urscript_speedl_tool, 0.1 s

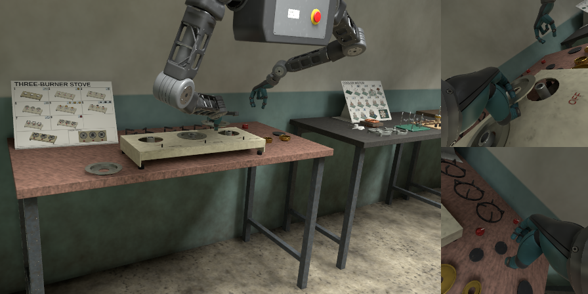R 214 315 1935, 0 100 0, -74 0 67, 45, tips 15 17 124, 24 76 126, 6 77 126, -10 40 66. L 0 377 1650, -1 88 47, 12 47 -88, 0, tips 17 -35 106, 20 -47 106, 7 -45 63, -10 -43 56. Base. Camera 490, 2 27 96, 100 -6 0

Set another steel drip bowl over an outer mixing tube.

speedl(in_tool([0.000, 0.000, 0.000, 0.00, 0.00, 0.00]), a=5) # right
rq_move(137) # right
set_thumb([0.000, 0.000, 0.000]) # right
set_index([0.000, 0.000, 0.000]) # right
set_middle([0.000, 0.000, 0.000]) # right
set_ring([0.000, 0.000, 0.000]) # right
speedl(in_tool([0.149, -0.038, 0.075, -0.01, 0.24, 0.61]), a=5) # left
rq_move(255) # left
set_thumb([0.000, 0.000, 0.000]) # left
set_index([0.000, 0.000, 0.000]) # left
set_middle([0.000, 0.000, 0.000]) # left
set_ring([0.000, 0.000, 0.000]) # left
set_base([0.000, 0.000, 0.00])
